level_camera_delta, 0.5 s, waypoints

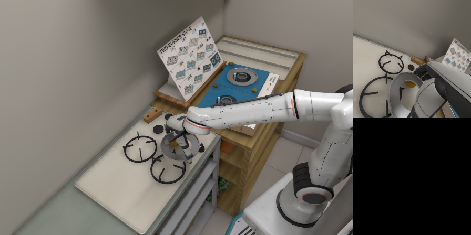R -58 835 664, -1 100 0, -45 -1 89, 136, tips 21 -21 171, 30 158 171, 6 159 171, -18 155 170, -40 151 143. Base. Camera 942, -6 71 70, 100 8 0

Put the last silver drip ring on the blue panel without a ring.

R576489594501485500500t500504501i500492503m500497501r500500500l500500500 B500500500
